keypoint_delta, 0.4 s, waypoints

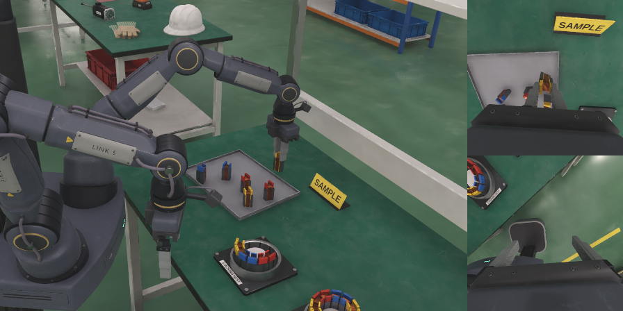R -98 714 810, 0 100 0, -5 0 -100, 110. L 181 829 1410, 0 100 0, 49 0 -87, 23. Base. Camera 980, 2 51 86, 100 -4 0

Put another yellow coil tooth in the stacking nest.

R500500500500500499500500499 L493498400474501518522501483 B500500500
